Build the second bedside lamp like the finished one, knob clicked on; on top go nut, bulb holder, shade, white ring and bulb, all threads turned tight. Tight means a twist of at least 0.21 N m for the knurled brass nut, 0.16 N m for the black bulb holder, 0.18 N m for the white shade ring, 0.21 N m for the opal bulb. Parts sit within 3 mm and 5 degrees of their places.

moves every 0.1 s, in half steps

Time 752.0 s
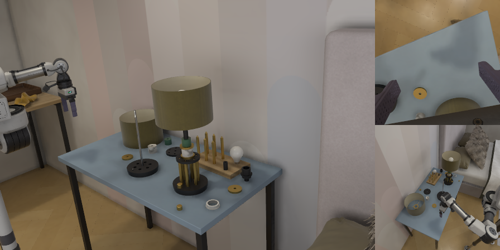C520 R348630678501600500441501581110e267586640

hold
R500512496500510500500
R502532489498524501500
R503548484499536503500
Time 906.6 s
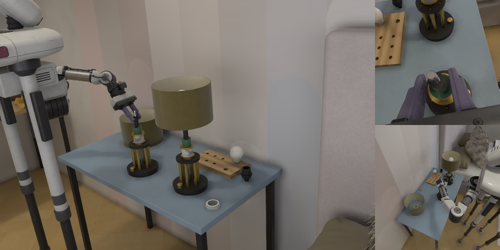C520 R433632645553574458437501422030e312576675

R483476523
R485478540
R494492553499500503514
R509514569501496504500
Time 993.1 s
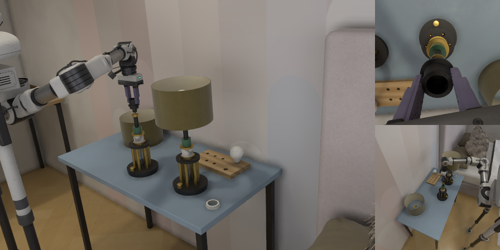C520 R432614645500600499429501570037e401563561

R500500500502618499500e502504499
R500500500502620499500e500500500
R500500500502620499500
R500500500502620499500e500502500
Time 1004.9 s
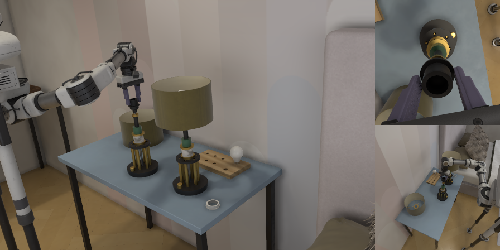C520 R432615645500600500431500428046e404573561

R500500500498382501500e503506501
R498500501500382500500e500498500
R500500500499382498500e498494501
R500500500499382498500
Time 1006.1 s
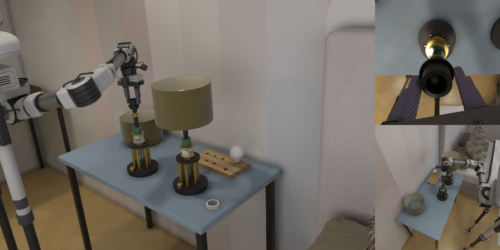C520 R432615645500600500584500446046e405575561

hold
R500500500500500500494
hold
R502500499500500500494
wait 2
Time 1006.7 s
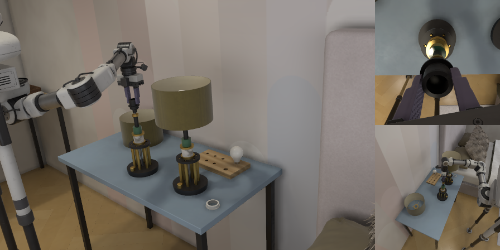C520 R432615645500600499584500446037e405575561

R500500500500508500500
R500500500500546500500e495486498
R500500500500588500500
R500500500502612499500e490470495
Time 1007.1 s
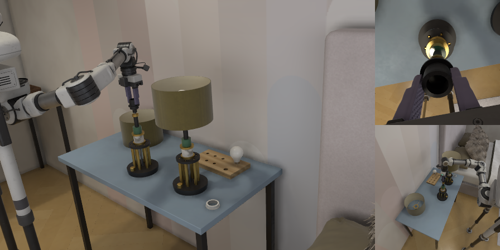C520 R432615645500600499565499424037e405573561

R500500500502618499500
R500500500502618499500e487462499
R500500500502618499500
R500500500502618499500e485462499
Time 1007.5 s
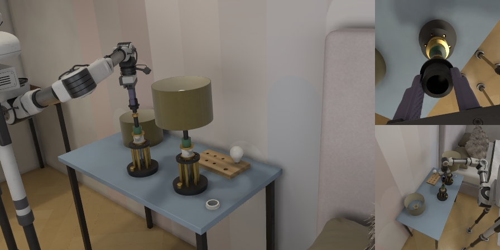C520 R432615645501600499488499401037e402566561

R500500500502618499500e494482500
R500500500502618499500
R500500500502618499500e499500498
R500500500502618499500e504512499
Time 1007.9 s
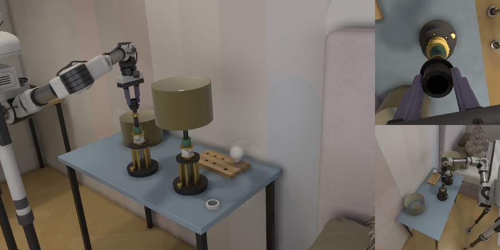C520 R432615645500600499419499441037e401563561

R500500500502618499500
R500500500502620499500e499500498
R500500500501620497500e497496499
R500500500501618497500
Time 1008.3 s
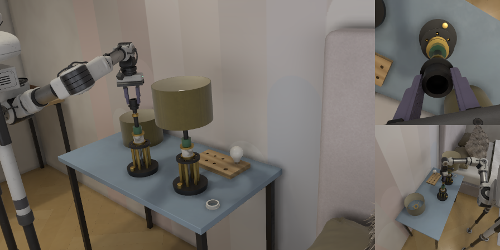C520 R432615645500600499402500519037e401564561

R500500500501618497500e501506497
R500500500502618499500
R500500500502618499500e500500500
R500500500500618500500e498494501
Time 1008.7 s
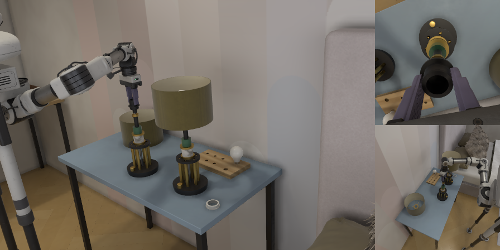C520 R432615645500600499447501585037e401563561

R500500500502618499500
R500500500502620499500e502504499
R500500500502620499500
R500500500502618499500e504512499
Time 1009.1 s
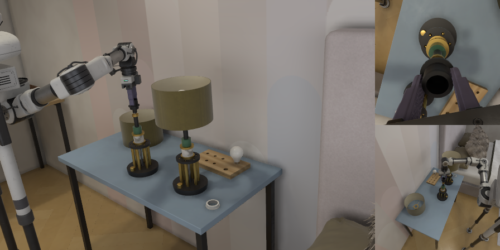C520 R432615645500600499527501596037e401563561

R500500500502618499500
R500500500502618499500
R500500500502618499500e499500498
R500500500502618499500
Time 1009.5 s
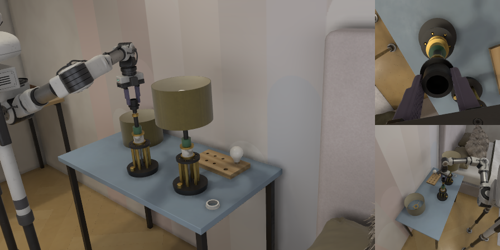C520 R432615645500600499589501546037e401563561

R500500500502612499500
R500500500502574499500
hold
hold
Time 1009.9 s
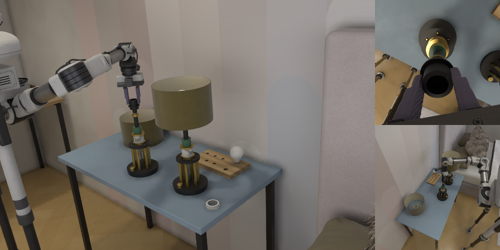C520 R432615645499600499600500495037e400561561

hold
R500500500499500498510
R500500500499500498509
hold
hold
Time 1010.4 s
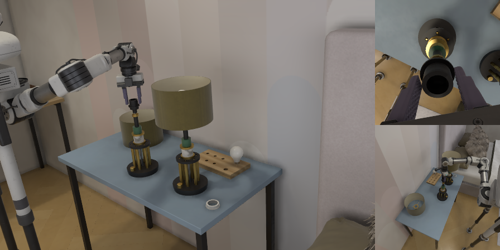C520 R432615645500600499600500495046e400561561

R500500500500478500500
R500500500500438500500e506516498
R500500500500404500500
R500500500500392500500
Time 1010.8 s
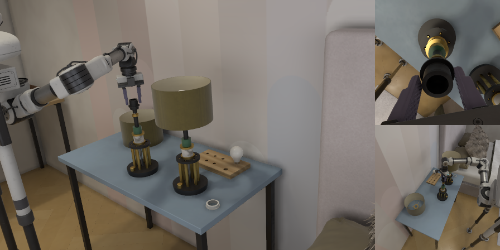C520 R432615645500600499595500531046e401564560

R500500500498390501500e513532500
R500500500498392501500
R502500499500392500500e510526503
R500500500500390500500
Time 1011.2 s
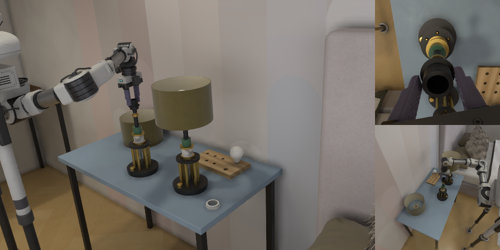C520 R432615645500600499548501588046e404571561

R502500499500390500500e508524503
R500500500498390501500e503508503
R500500500497392499500e498492501
R498500501497392499500e500498500
